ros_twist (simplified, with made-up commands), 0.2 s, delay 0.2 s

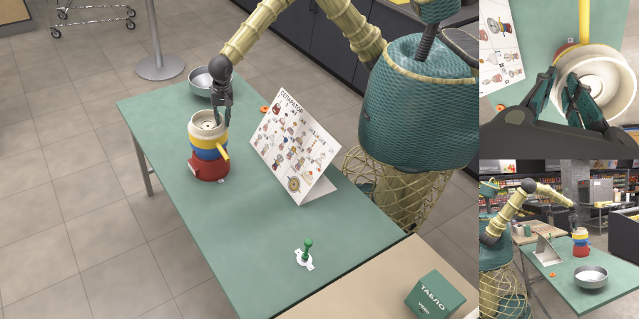R 804 -17 261, 0 1 -100, 100 -4 0, 22. Base. Camera 939 1122 1192, -12 -69 -71, -98 17 0

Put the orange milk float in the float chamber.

twist: {linear: {x: -0.026, y: -0.034, z: 0.115}, angular: {x: 0.00, y: 0.00, z: 0.00}}
gripper: {position: 0.022}
cmd_vel: {linear: {x: 0.000, y: 0.000}, angular: {z: 0.00}}
